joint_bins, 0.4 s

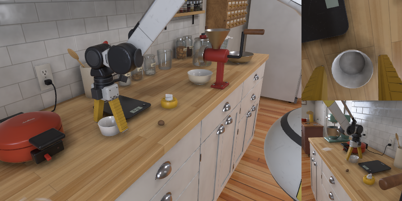R joints 79 61 137 0 90 -79, 162 -651 19, 0 0 -100, 0 100 0, 111. Torso joints 266. Camera 602 -93 417, -71 -58 -40, -61 79 -5

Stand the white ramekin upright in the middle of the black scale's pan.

128 128 128 128 128 128 167 128
